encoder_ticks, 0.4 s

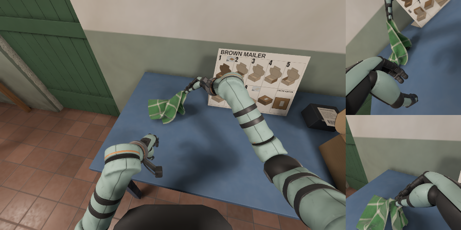R joints 41 21 -16 93 62 -73 73, 591 -61 195, 6 72 -69, 100 -7 1, 0, tips 12 37 105, 17 43 106, 3 40 105. L joints 6 5 -32 138 32 -120 64, 346 69 122, 7 -9 -99, -98 17 -8, 35, tips 13 -16 104, 18 -62 105, 4 -63 105. Torso joints 284. Base. Head 0 46. Camera 116 0 607, 63 0 -77, 0 -100 0
2516,2292,1862,3106,2751,1216,2876,0,12,37,105,17,43,106,3,40,105,2122,2100,1680,3623,2410,679,2776,35,13,-16,104,18,-62,105,4,-63,105,284,0,0,2048,2048,2568

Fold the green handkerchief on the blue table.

2538,2334,1865,3202,2818,1095,2972,0,14,53,100,16,31,101,4,36,103,2122,2100,1680,3622,2409,679,2776,35,13,-15,104,18,-62,105,4,-63,105,284,0,0,2048,2047,2570
